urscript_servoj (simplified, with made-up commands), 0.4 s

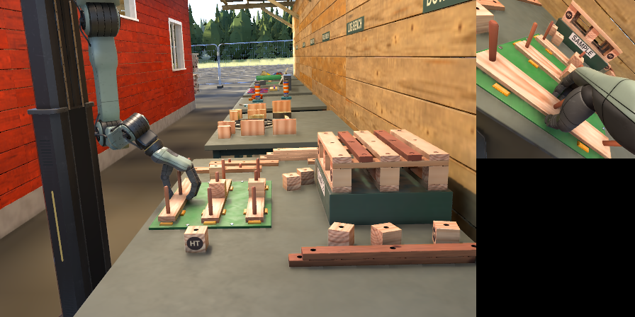R joints 47 -11 117 31 -86 -56, 400 -172 35, 0 0 -100, 98 22 0, 44, tips 19 24 149, 28 87 150, 5 86 150, -16 85 146. Torso joints 717. Base. Camera 926 -1467 459, -24 95 -22, 97 23 -5
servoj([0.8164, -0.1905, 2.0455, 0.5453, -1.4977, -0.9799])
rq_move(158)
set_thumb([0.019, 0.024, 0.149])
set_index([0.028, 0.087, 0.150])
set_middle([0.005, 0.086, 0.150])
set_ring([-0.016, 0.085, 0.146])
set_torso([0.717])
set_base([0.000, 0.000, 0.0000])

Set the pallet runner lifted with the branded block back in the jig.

servoj([0.8156, -0.1931, 2.0199, 0.5457, -1.4733, -0.9942])
rq_move(190)
set_thumb([0.020, 0.059, 0.139])
set_index([0.027, 0.067, 0.145])
set_middle([0.005, 0.077, 0.147])
set_ring([-0.016, 0.080, 0.144])
set_base([0.000, 0.000, 0.0004])
